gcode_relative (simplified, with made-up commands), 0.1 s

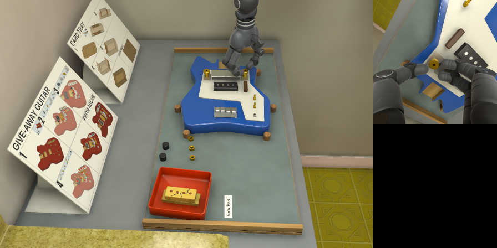R 757 -418 83, -1 0 -100, 60 80 0, 22, tips 0 -25 159, 15 22 161, -15 17 159. Base. Camera 490 762 911, 29 -68 -67, -93 -35 -5

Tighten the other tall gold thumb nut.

G91 G1 X0.2 Y1.4 Z0.1 A0.1 B-0.2 C10.6 S21.1
